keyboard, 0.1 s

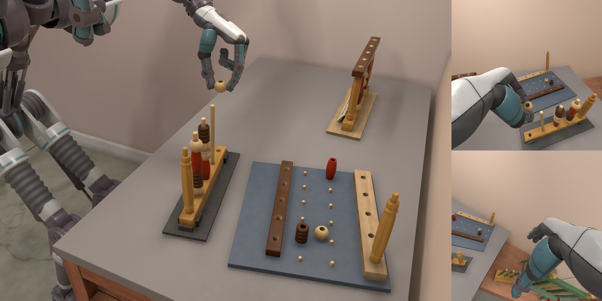R -195 115 423, 0 100 0, 89 0 -46, 119, tips 21 -14 152, 30 130 154, 6 130 155. L -10 382 824, -9 93 -37, -97 1 25, 12, tips 21 -34 153, 23 -78 155, 9 -56 79. Base. Camera 627, 0 57 82, 100 0 0

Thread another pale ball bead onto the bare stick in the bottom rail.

L> a3 f2 s3 x12
